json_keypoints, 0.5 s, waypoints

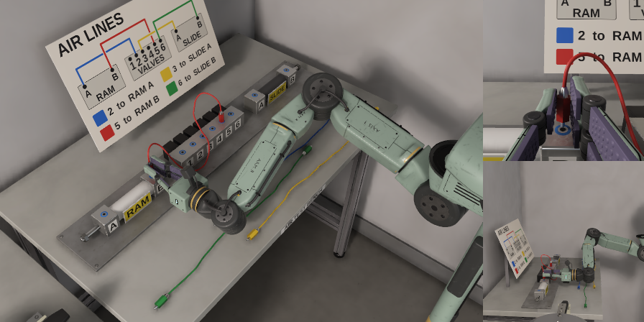R 816 361 914, 100 6 0, 6 -100 0, 13. Base. Camera 45 873 1879, 47 -51 -72, -73 -68 0
{"arm": {"points": [696.5, 353.4, 914.8, 815.1, 377.6, 914.3, 817.3, 344.5, 914.4]}, "base": [0.0, 0.0, 0.000]}

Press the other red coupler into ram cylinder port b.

{"arm": {"points": [695.5, 352.9, 893.5, 814.6, 370.7, 892.9, 815.9, 350.4, 893.0]}}
